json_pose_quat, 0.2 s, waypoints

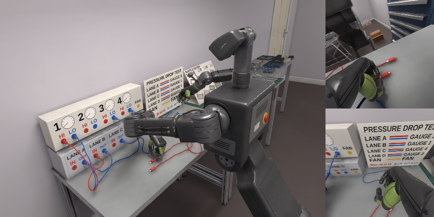R 475 -208 188, 12 57 -81, 94 -33 -9, 4, tips 17 33 107, 18 61 108, 6 43 74, -10 40 66, -22 39 59. L 405 124 15, 1 31 -95, 100 -2 0, 5, tips 18 -33 106, 18 -62 108, 6 -44 74, -10 -40 66, -22 -39 59. Base. Camera -299 785 738, 62 -66 -42, -75 -66 -6
{"right": {"position": [0.475, -0.208, 0.188], "rotation": [0.212, -0.786, -0.537, -0.222], "gripper": 0.004, "thumb": [0.017, 0.033, 0.107], "index": [0.018, 0.061, 0.108], "middle": [0.006, 0.043, 0.074], "ring": [-0.010, 0.040, 0.066], "little": [-0.022, 0.039, 0.059]}, "left": {"position": [0.405, 0.124, 0.015], "rotation": [0.110, -0.703, -0.693, -0.114], "gripper": 0.005, "thumb": [0.018, -0.033, 0.106], "index": [0.018, -0.062, 0.108], "middle": [0.006, -0.044, 0.074], "ring": [-0.010, -0.040, 0.066], "little": [-0.022, -0.039, 0.059]}, "base": [0.000, 0.000, 0.000]}

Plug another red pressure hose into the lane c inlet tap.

{"right": {"position": [0.475, -0.207, 0.188], "middle": [0.006, 0.043, 0.075], "little": [-0.021, 0.039, 0.059]}, "left": {"position": [0.396, 0.122, -0.004], "rotation": [0.111, -0.706, -0.689, -0.117], "gripper": 0.006, "thumb": [0.017, -0.032, 0.106], "middle": [0.006, -0.044, 0.075], "ring": [-0.010, -0.041, 0.065], "little": [-0.021, -0.039, 0.059]}, "base": [0.000, 0.000, -0.001]}
